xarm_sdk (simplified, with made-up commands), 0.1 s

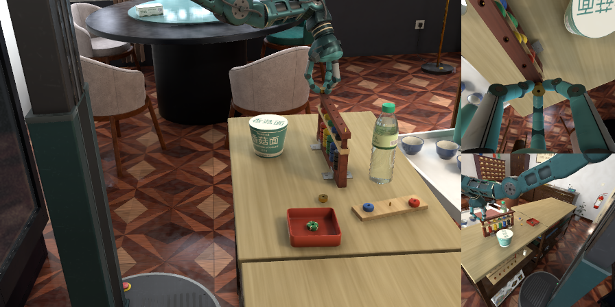R 610 162 973, 0 0 -100, -45 89 0, 17, tips 0 -16 151, 15 9 151, -14 8 151. Base. Camera 222 -1224 1492, 6 89 -46, 100 -9 -4
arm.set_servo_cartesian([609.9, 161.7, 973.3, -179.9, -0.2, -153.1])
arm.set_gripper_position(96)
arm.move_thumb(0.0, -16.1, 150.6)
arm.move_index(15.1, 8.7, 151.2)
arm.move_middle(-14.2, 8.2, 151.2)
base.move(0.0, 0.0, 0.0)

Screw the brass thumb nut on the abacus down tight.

arm.set_servo_cartesian([610.6, 162.4, 974.0, -179.9, -0.2, -159.1])
arm.set_gripper_position(10)
arm.move_thumb(0.0, 4.9, 138.3)
arm.move_index(-13.5, -8.0, 130.1)
arm.move_middle(13.8, -8.2, 130.2)
base.move(0.1, 0.0, 0.0)
